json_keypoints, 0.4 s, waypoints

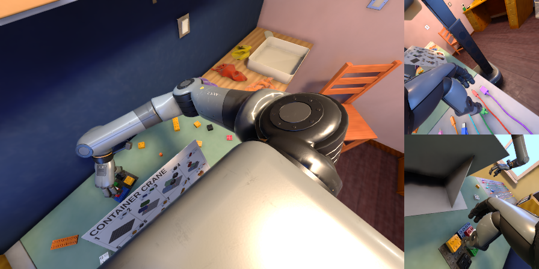R 430 123 111, 0 2 -100, -72 70 1, 49, tips 17 14 124, 27 80 125, 6 80 125, -13 40 66. L 17 580 106, -1 0 -100, 12 99 0, 50, tips 17 -13 124, 27 -80 125, 6 -80 124, -13 -40 67. Base. Camera 101 -44 737, 38 -34 -86, -66 -75 0
{"right": {"points": [430.2, 121.3, 230.6, 454.7, 99.2, 110.1, 405.1, 147.6, 111.1], "thumb": [16.9, 14.0, 123.6], "index": [26.5, 79.7, 125.0], "middle": [5.6, 79.8, 124.9], "ring": [-13.1, 40.0, 66.3]}, "left": {"points": [17.7, 580.1, 225.8, 21.1, 615.1, 105.8, 12.9, 545.4, 105.8], "thumb": [17.1, -13.2, 123.7], "index": [26.5, -79.6, 124.7], "middle": [5.6, -80.2, 124.4], "ring": [-13.1, -40.1, 66.5]}, "base": [0.0, 0.0, 0.000]}

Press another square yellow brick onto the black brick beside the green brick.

{"right": {"points": [434.4, 40.2, 258.5, 458.5, 17.7, 138.0, 408.8, 66.1, 139.0], "thumb": [17.0, 13.6, 123.6], "index": [26.3, 80.0, 125.0], "middle": [5.6, 79.9, 124.8], "ring": [-13.1, 39.9, 66.4]}, "left": {"points": [17.7, 579.8, 225.9, 21.2, 614.9, 106.0, 12.9, 545.2, 105.8], "thumb": [17.2, -13.3, 123.7], "index": [26.7, -80.3, 124.7], "middle": [5.6, -80.3, 124.3], "ring": [-13.1, -40.1, 66.6]}}
